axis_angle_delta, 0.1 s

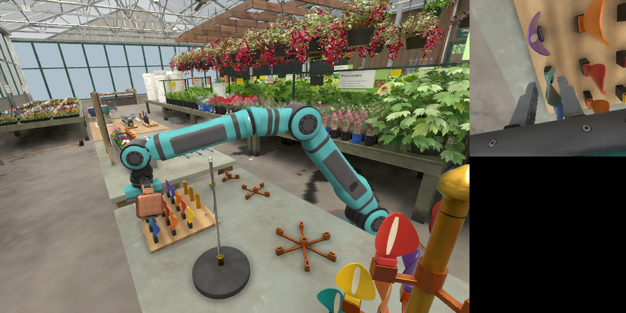R 759 -606 77, 4 -2 -100, -93 37 -5, 30. Base. Camera 1072 18 509, -75 -56 -35, -58 81 -5

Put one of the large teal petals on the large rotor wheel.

position: 0.0 0.0 -2.1; rotation: -0.26 -0.77 0.58 0.1
